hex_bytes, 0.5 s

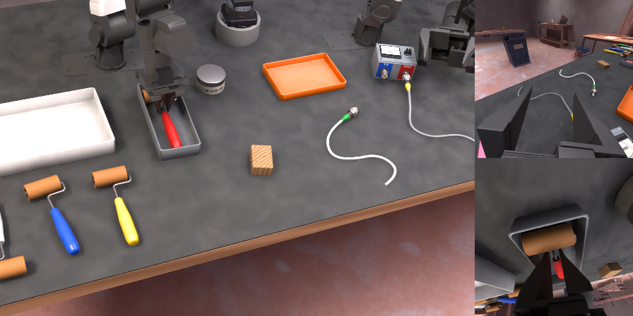R -49 1031 1100, 18 93 -31, 94 -8 32, 18. L 522 931 1201, -31 20 -93, -92 19 35, 75. Camera 1049, 7 73 68, 100 -10 0

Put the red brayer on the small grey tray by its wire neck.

76D8265317F67EF801568800800800800800800000
